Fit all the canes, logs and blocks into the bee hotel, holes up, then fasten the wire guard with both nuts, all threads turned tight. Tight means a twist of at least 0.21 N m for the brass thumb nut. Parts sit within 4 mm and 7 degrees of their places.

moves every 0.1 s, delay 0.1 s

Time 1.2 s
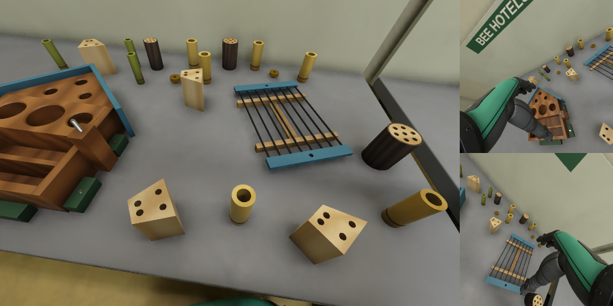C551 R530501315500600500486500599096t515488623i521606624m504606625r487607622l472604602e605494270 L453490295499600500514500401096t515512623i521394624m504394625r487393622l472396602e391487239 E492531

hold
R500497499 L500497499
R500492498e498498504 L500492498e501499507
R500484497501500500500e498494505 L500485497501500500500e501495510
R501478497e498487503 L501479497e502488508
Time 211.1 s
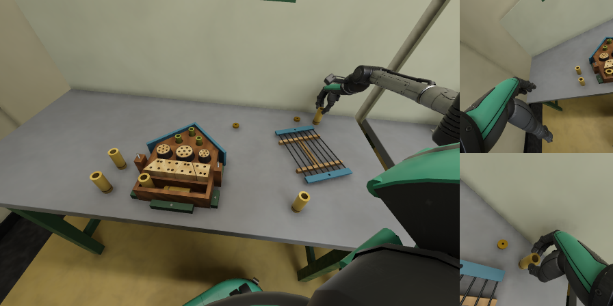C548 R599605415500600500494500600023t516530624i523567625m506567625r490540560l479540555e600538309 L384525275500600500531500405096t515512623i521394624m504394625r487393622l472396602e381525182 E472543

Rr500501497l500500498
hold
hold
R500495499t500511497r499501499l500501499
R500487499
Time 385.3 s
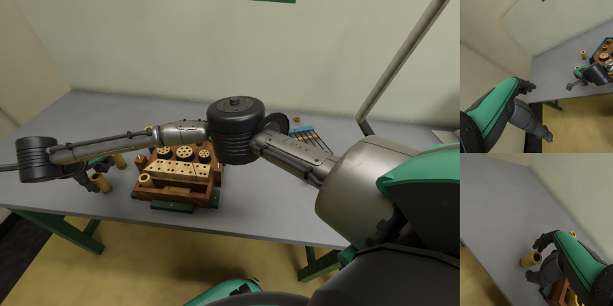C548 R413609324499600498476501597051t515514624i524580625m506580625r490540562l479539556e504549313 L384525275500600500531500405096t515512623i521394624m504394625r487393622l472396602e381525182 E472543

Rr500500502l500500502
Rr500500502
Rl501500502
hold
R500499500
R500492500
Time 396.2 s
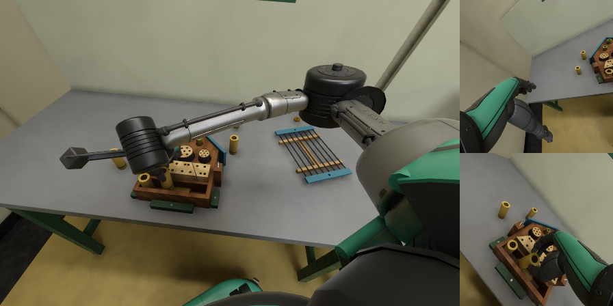C548 R461593321499600501476499597024t515528624i523567625m507567626r490542559l479541553e547541330 L384525275500600500531500405096t515512623i521394624m504394625r487393622l472396602e381525182 E472543

R500510500
R500516500e497504499
R500517500e499504499
R500512500t501507498i500496499
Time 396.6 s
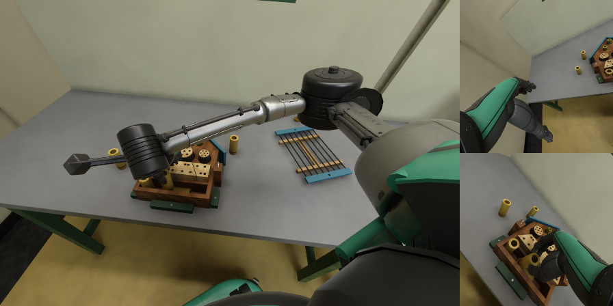C548 R461597321500600502476499597024t515528624i523567625m507566625r490542559l479541553e546543329 L384525275500600500531500405096t515512623i521394624m504394625r487393622l472396602e381525182 E472543

Rr500500499l500500499
Rt502508498i499495499r500501499
Rt502511498i499494499m500496499r500501498l500501499
Rt502513497i499493498m500495498l500501499
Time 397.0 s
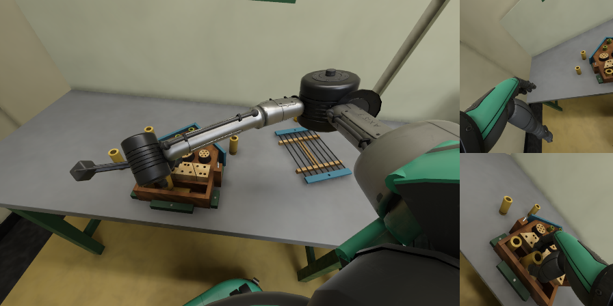C547 R461600321500600502476498597023t515528624i524567625m507566625r490542558l478541552e546543329 L384525275500600500531500405096t515512623i521394624m504394625r487393622l472396602e381525182 E472543

hold
R500500500t502511497
R500495500t502510498i499494499m499496499r500500499
R500489500l500500499
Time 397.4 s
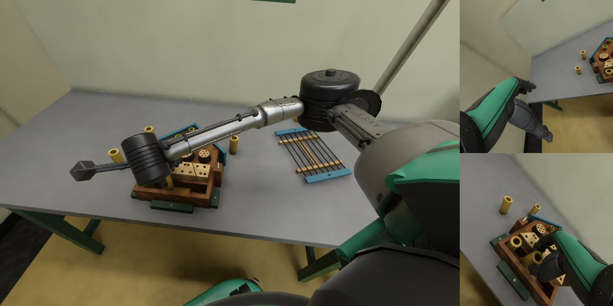C547 R461600321500600502476498597023t515529624i524566625m507566625r490543557l478542552e546543329 L384525275500600500531500405096t515512623i521394624m504394625r487393622l472396602e381525182 E472543

R500480501
R501476500t500506499i499495499m500498500
R500480500t500505499i499496499m501499500r500500501l501500501
R500489500t500504499r500500502l501499502
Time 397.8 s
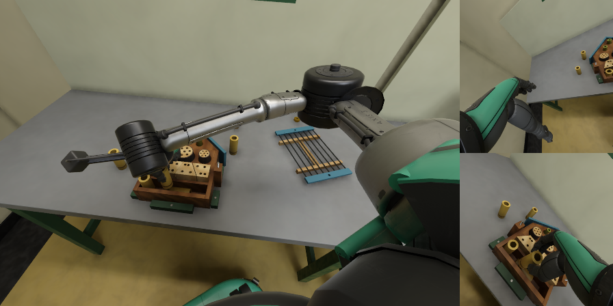C548 R461593321500600502476498597023t516528624i524567625m506566625r490543556l478542551e546541330 L384525275500600500531500405096t515512623i521394624m504394625r487393622l472396602e381525182 E472543

R500494500i500497500r500499503l501499503
R500496500m500499500
Rr500499502
Rt500503499i499497499l500500501
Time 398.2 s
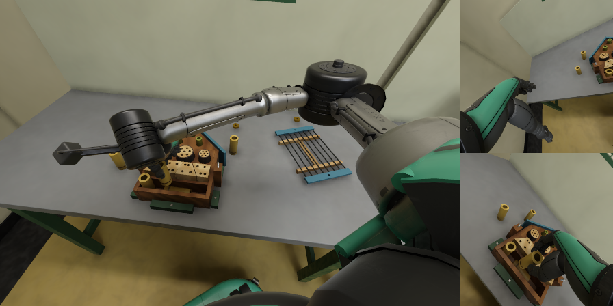C548 R461590321500600502476498597024t515528624i524567626m507566626r490542559l478541553e546540330 L384525275500600500531500405096t515512623i521394624m504394625r487393622l472396602e381525182 E472543

Ri499498499m500499499r500500502l500499502
Rt500502499r500500502
Rt501503499i500498499
Rt501505499i500496499
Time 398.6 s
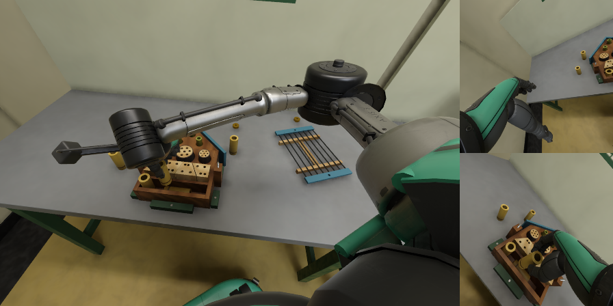C548 R461590321500600502476498597025t515527624i524567626m507566625r490541561l478540555e546540330 L384525275500600500531500405096t515512623i521394624m504394625r487393622l472396602e381525182 E472543

R500498500t501509498i499495499m500497499r500500499l501501499
R500492500t501510498i499494499m500496499r500500497l501501498
R498483500e497490501
R486472500r500501497l500501498e486485501
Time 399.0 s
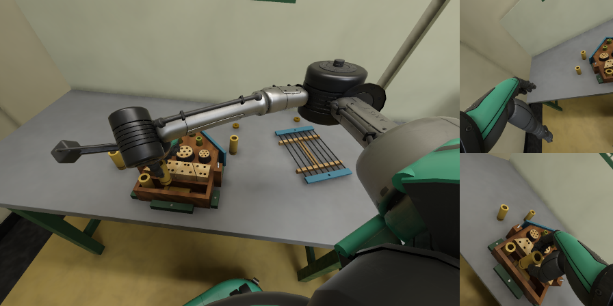C548 R461589321500600502476499597023t515528624i524567625m507566625r490541560l479540555e546539330 L384525275500600500531500405096t515512623i521394624m504394625r487393622l472396602e381525182 E472543

R470466501t501508499m500497499r500501497l500501498e471483499
R452474503t501507499i499495499m500498499e454487494
R439486504t500506499i499496499e445492489
R432496504i499497499m500499499r499500500e441496483
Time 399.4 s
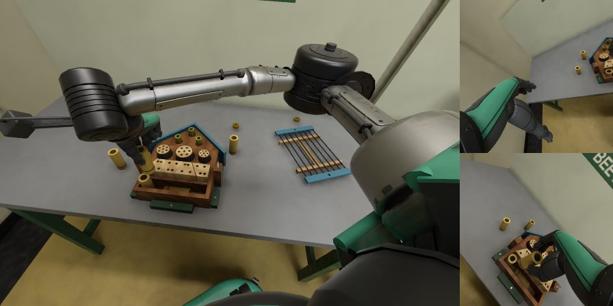C548 R450577322500600502476499597023t515528624i524567626m507566625r490542557l478541552e535533329 L384525275500600500531500405096t515512623i521394624m504394625r487393622l472396602e381525182 E472543

R431501504t500505499r500500501l500499501e442498478
R435510504i500497499m500499500r500500502e445502473
R442523504t501505499i500496499l500499502e451509471
R462541503t501506498e468518478
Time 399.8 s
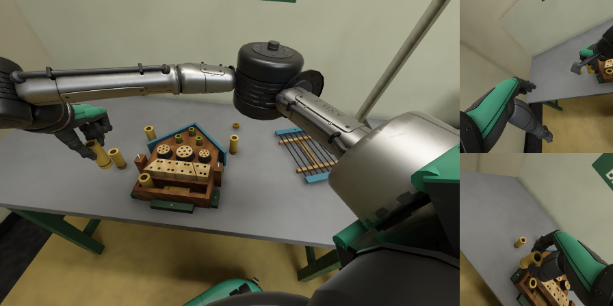C548 R423577324501600501476499597024t515528624i523567625m507567625r490542558l478541552e512532320 L384525275500600500531500405096t515512623i521394624m504394625r487393622l472396602e381525182 E472543

R484556501m500498499l501500500e487526489
R498555501t501505499e499526496
R501546501t501507499i499495499m500497499e501526496
R501530501t501510498i499494499m500496499r500500499l500501499e501522496
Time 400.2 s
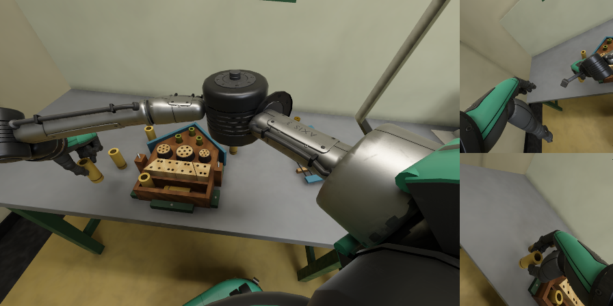C548 R413596324501600502476499597024t515528624i524567625m507566625r490542559l479540553e503540314 L384525275500600500531500405096t515512623i521394624m504394625r487393622l472396602e381525182 E472543

R501518500t501507498i499495499m500497499r500500498e501517497
R500508500
R500504500t501505499i499496499m500498500
R500502500m500499500r500500501
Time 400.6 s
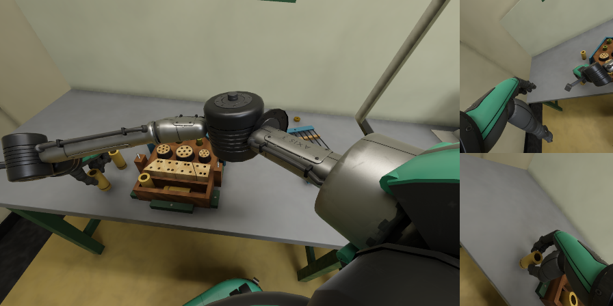C548 R413605324500600502476498597023t515528624i524567626m507566625r490542557l478541552e503547313 L384525275500600500531500405096t515512623i521394624m504394625r487393622l472396602e381525182 E472543

Rl500500501
hold
hold
R501502500t500505499i500497499r500500501l501499501
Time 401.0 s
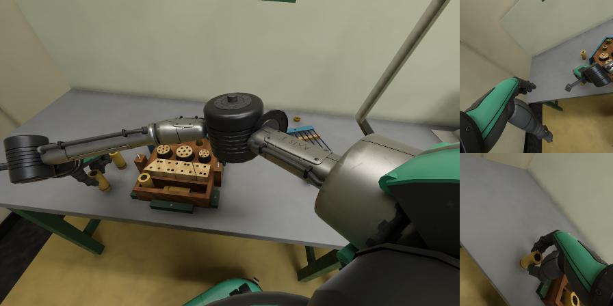C548 R413606324500600502476498597024t515528624i524567625m507566626r490542558l478541553e503548312 L384525275500600500531500405096t515512623i521394624m504394625r487393622l472396602e381525182 E472543

R501505500500500501500r500499501
R501506500
R500505500
R500503500t501505499
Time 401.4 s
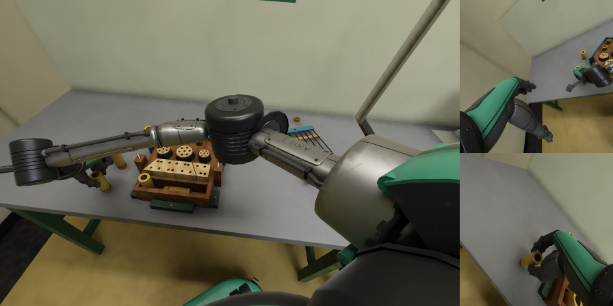C548 R413608324499600502476498597024t515528624i524567625m507566626r490541559l479540554e504549312 L384525275500600500531500405096t515512623i521394624m504394625r487393622l472396602e381525182 E472543

R500502500
hold
Ri499496499
hold
hold
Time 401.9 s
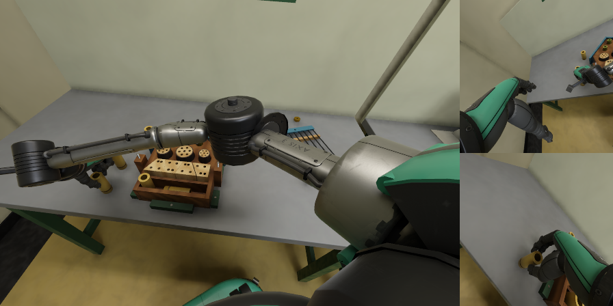C548 R413608324499600502476498597024t515528624i524567625m507566626r490541559l479540554e504549312 L384525275500600500531500405096t515512623i521394624m504394625r487393622l472396602e381525182 E472543

Rt500503500i500498500m500499500
Rt500501500i501500500m500500501
Rt500499500i500501500m500501500
Rt500498500i500502500m500502500
Rt500497500i499502500m500503500
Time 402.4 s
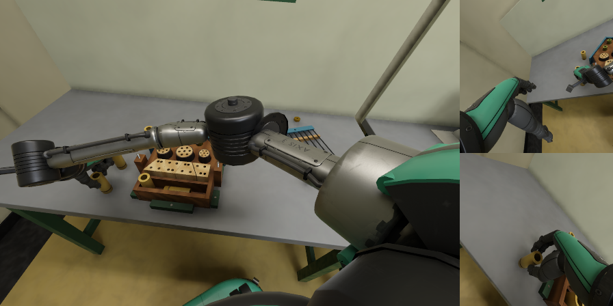C548 R413608324499600502476498597026t515527625i524568625m507567626r490541559l479540554e504549312 L384525275500600500531500405096t515512623i521394624m504394625r487393622l472396602e381525182 E472543

Rt500497500i500503500m500503500
Rt500492500i500508500m500508500r500500502l500500502
Rt500489500i500511500m500511499r500498503l500498503
Ri500508500r500498503
